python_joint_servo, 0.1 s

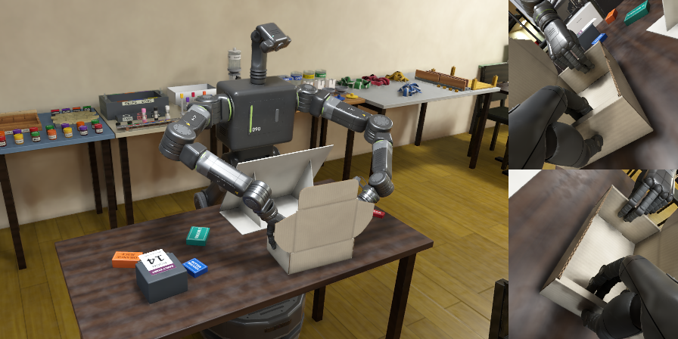R joints 93 43 -114 85 121 -46 -59, 492 -183 53, -1 -11 -99, 11 99 -11, 15, tips 15 38 123, 23 67 124, 6 68 124, -10 40 64, -21 39 57. L joints 77 34 -98 73 140 -44 -84, 512 58 50, 3 -29 -96, 1 96 -29, 5, tips 15 -44 122, 23 -64 125, 6 -65 124, -10 -43 56, -22 -41 51. Torso joints 273. Base. Camera 1576 -886 885, -80 45 -40, 48 88 3
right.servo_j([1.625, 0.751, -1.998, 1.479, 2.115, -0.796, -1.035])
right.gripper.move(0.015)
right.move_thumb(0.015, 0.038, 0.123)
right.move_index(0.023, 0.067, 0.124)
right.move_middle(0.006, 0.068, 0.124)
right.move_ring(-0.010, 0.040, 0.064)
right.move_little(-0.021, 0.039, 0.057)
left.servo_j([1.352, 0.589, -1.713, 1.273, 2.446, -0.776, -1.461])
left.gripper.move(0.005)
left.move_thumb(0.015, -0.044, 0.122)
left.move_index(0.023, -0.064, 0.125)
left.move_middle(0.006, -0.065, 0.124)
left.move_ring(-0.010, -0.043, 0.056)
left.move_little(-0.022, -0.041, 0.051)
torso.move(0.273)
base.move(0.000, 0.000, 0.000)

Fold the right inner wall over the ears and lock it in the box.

right.servo_j([1.626, 0.746, -1.996, 1.477, 2.117, -0.796, -1.033])
right.gripper.move(0.000)
right.move_thumb(0.019, 0.069, 0.106)
right.move_index(0.021, 0.054, 0.120)
right.move_middle(0.005, 0.055, 0.119)
right.move_ring(-0.010, 0.040, 0.060)
right.move_little(-0.020, 0.040, 0.055)
left.servo_j([1.337, 0.568, -1.724, 1.237, 2.448, -0.796, -1.460])
left.gripper.move(0.000)
left.move_thumb(0.017, -0.055, 0.118)
left.move_index(0.023, -0.059, 0.123)
left.move_middle(0.006, -0.060, 0.123)
left.move_ring(-0.010, -0.044, 0.056)
left.move_little(-0.021, -0.041, 0.051)
